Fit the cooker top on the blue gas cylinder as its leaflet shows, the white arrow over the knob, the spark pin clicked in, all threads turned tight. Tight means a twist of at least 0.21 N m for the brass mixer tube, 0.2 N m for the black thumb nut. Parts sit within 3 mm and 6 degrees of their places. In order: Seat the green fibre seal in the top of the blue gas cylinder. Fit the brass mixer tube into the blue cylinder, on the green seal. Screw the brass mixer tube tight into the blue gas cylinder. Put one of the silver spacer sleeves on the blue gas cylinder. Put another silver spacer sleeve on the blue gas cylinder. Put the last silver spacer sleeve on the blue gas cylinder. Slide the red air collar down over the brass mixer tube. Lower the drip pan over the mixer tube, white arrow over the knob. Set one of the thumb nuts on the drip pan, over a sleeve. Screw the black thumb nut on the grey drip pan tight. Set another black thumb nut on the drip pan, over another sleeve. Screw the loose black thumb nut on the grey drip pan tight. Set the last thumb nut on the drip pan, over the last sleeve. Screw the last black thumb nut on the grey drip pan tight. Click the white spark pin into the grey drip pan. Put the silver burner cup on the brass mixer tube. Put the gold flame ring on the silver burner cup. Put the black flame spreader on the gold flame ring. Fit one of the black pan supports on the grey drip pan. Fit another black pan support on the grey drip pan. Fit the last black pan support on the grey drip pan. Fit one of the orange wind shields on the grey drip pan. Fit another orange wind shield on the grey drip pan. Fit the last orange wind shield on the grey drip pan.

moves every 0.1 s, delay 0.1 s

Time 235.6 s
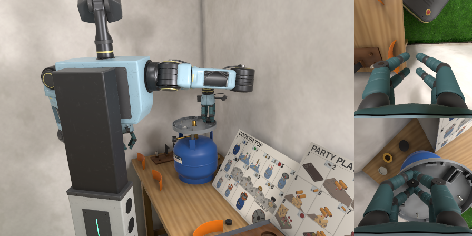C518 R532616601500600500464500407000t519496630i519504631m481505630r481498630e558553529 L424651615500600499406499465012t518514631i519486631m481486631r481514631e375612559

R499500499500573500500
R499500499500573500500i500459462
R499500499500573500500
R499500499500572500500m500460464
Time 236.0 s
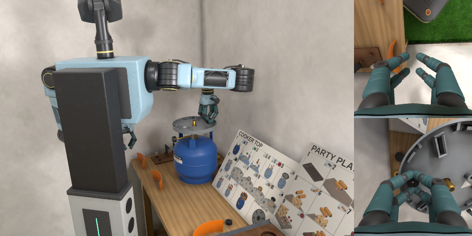C518 R532616601501600500404501473000t519496630i519504631m481506630r481498629e558553529 L424651615500600499406499465012t518514631i519486631m481486631r481514631e375612559

R499500499500572500500
R498499499500560500500
R498499499500539500500
hold
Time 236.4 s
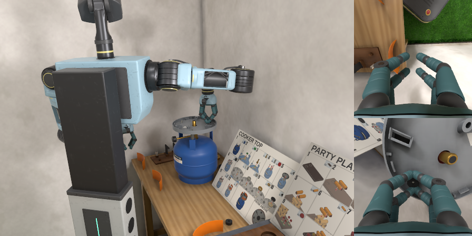C518 R532616601501600499407501538000t519496630i519504631m481506631r481499629e558554529 L424651615500600499406499465012t518514631i519486631m481486631r481514631e375612559

hold
Rt499524484i500463470m500464471r500532473
Rt499522487i500466474m500466475r500530477
Rt499523485i500465472m500465473r500529476
R498498499t499514491i500475482m500475483r500519486
R498496499t500496498i500498495m500497495r500496498
R498494499t500483501i500516500m500514500r500478503
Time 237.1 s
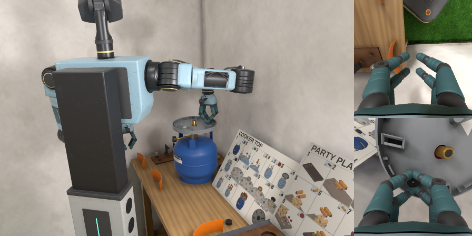C518 R532616601500600499411501546000t519495630i519504631m481507631r481500628e558554529 L425651615500600499406499465012t518514631i519486631m481486631r481514631e375612559

R498491499t500483502i500519501m500516501r500477504
R499490499501500500500i500518502m500517502r500478504
R500490499500496500500m500509501r500489502
R501493501497479501500i500504500m500503500r500492501
